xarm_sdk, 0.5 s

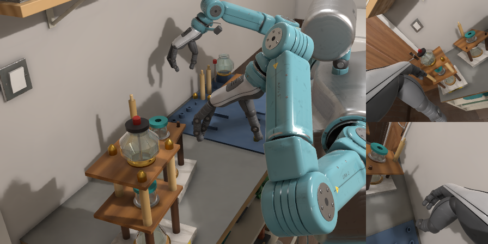R 549 -372 278, 2 1 -100, 95 32 2, 37, tips 15 21 124, 24 72 126, 6 73 125. L 341 269 402, 0 0 -100, -100 0 0, 96, tips 15 12 123, 21 -106 124, 4 -106 125. Base. Camera 280 1045 878, 17 -85 -50, -98 -17 -6
right.set_servo_cartesian([548.7, -372.3, 277.5, 178.7, 0.1, 108.6])
right.set_gripper_position(325)
right.move_thumb(15.0, 21.1, 124.1)
right.move_index(24.1, 72.4, 125.6)
right.move_middle(6.4, 73.0, 125.4)
left.set_servo_cartesian([340.6, 268.6, 401.6, 179.9, -0.2, -89.9])
left.set_gripper_position(850)
left.move_thumb(15.2, 12.0, 123.1)
left.move_index(21.2, -105.7, 124.2)
left.move_middle(4.1, -106.2, 125.3)
base.move(0.0, 0.0, 0.0)

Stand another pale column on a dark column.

right.set_servo_cartesian([533.6, -496.7, 248.4, 179.3, 0.3, 104.1])
right.set_gripper_position(323)
right.move_thumb(15.1, 21.3, 124.1)
right.move_index(24.0, 72.3, 125.5)
right.move_middle(6.3, 72.6, 125.4)
left.set_servo_cartesian([340.7, 268.8, 401.2, 179.9, -0.1, -89.9])
